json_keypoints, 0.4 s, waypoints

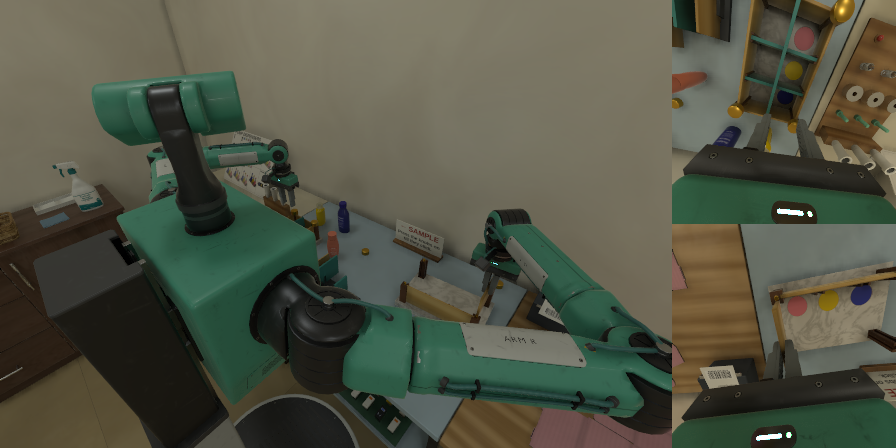R 586 -319 143, 0 0 -100, -9 100 0, 5. L 500 429 179, 3 0 -100, -9 100 0, 38. Base. Camera -91 -458 772, 57 60 -56, 70 -71 -6
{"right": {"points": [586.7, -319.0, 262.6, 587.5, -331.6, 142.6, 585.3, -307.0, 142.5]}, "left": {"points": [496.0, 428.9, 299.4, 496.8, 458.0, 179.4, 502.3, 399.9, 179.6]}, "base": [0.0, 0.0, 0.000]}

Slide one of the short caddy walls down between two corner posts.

{"right": {"points": [585.9, -320.2, 253.8, 587.2, -329.9, 133.8, 585.6, -309.9, 133.8]}, "left": {"points": [495.1, 428.7, 299.9, 496.2, 458.1, 180.0, 501.8, 400.1, 180.0]}, "base": [0.1, 0.3, 0.000]}
